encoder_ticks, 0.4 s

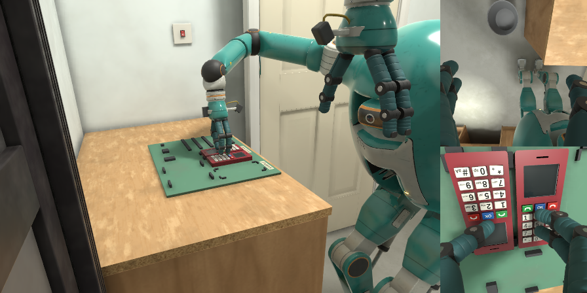R joints 113 86 -92 111 -75 68 134, 481 -267 41, 0 16 -99, -3 99 16, 48, tips 0 -32 144, 12 33 147, -12 34 146. L joints 137 84 -81 117 -61 98 -26, 412 217 243, 0 0 -100, 0 -100 0, 126, tips 0 75 145, 12 -74 147, -12 -74 147. Torso joints 382. Base. Camera 735 570 354, -27 -90 -33, -95 31 -5
3330,3031,999,3309,1189,2816,3570,48,0,-32,144,12,33,147,-12,34,146,3609,3003,1130,3376,1357,3160,1757,126,0,75,145,12,-74,147,-12,-74,147,382,0,0,2048

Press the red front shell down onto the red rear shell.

3333,3044,1011,3314,1213,2821,3556,54,0,-38,147,12,34,147,-12,33,147,3612,3004,1132,3376,1359,3162,1758,126,0,75,145,12,-74,147,-12,-74,147,382,0,0,2048
